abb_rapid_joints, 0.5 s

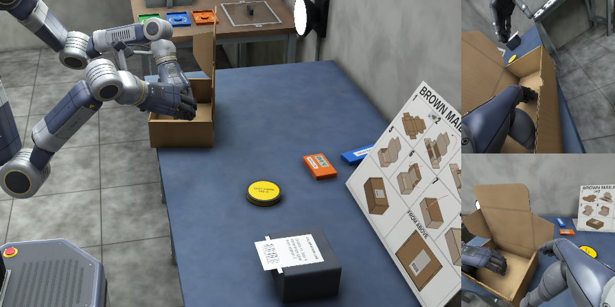R joints 29 25 -20 111 42 -87 25, 505 -137 972, 7 63 -77, 100 -5 5, 96, tips 15 -12 123, 21 105 124, 4 106 125, -13 107 122, -27 101 104. L joints 29 41 -50 80 60 -80 -48, 517 77 835, 1 -2 -100, -30 95 -3, 96, tips 16 10 123, 21 -106 124, 4 -107 125, -12 -107 122, -28 -105 102. Torso joints 553. Base. Camera 506 -1357 1638, 11 83 -55, 99 -12 0
T_ROB_R: MoveAbsJ [28.8,25.5,-20.0,110.7,42.1,-87.3,25.1], vmax, fine, tool0;
T_ROB_R: g_MoveTo 96.0;
T_ROB_R: Set_thumb [15.2,-12.2,122.9];
T_ROB_R: Set_index [20.6,105.4,124.2];
T_ROB_R: Set_middle [3.6,105.9,125.5];
T_ROB_R: Set_ring [-12.7,107.1,121.6];
T_ROB_R: Set_little [-26.9,101.2,103.9];
T_ROB_L: MoveAbsJ [29.0,41.1,-50.2,80.0,60.2,-80.2,-48.0], vmax, fine, tool0;
T_ROB_L: g_MoveTo 96.0;
T_ROB_L: Set_thumb [15.5,9.7,122.5];
T_ROB_L: Set_index [21.5,-106.0,123.9];
T_ROB_L: Set_middle [4.1,-106.5,125.1];
T_ROB_L: Set_ring [-12.3,-106.9,121.6];
T_ROB_L: Set_little [-28.2,-104.5,101.9];
Set_torso [553.0];
Set_base [0.0,0.0,0.0];

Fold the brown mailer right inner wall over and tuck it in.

T_ROB_R: MoveAbsJ [32.8,15.2,-12.6,109.7,54.5,-79.3,25.5], vmax, fine, tool0;
T_ROB_R: Set_thumb [15.3,-12.2,122.9];
T_ROB_R: Set_index [20.5,105.6,124.1];
T_ROB_R: Set_middle [3.6,106.1,125.4];
T_ROB_R: Set_ring [-12.6,106.4,121.6];
T_ROB_R: Set_little [-27.7,104.1,101.9];
T_ROB_L: MoveAbsJ [28.8,41.0,-50.4,79.3,60.1,-80.2,-48.1], vmax, fine, tool0;
T_ROB_L: Set_thumb [16.1,7.4,123.8];
T_ROB_L: Set_index [21.4,-106.8,124.2];
T_ROB_L: Set_middle [3.7,-104.4,125.4];
T_ROB_L: Set_ring [-11.5,-107.0,121.5];
T_ROB_L: Set_little [-28.1,-104.4,102.0];
Set_base [0.0,-0.1,0.0];
